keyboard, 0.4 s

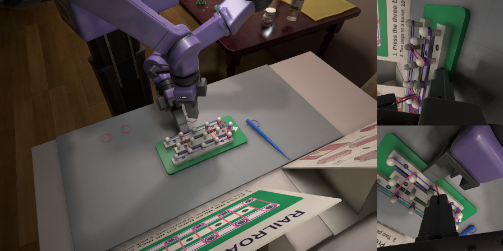R 5 508 438, 13 99 -3, 17 0 99, 2. L -21 580 433, 36 55 -75, -24 83 50, 0. Base. Camera 612, -1 79 61, 100 1 0

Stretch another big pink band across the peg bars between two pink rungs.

R> f8 s1 z2
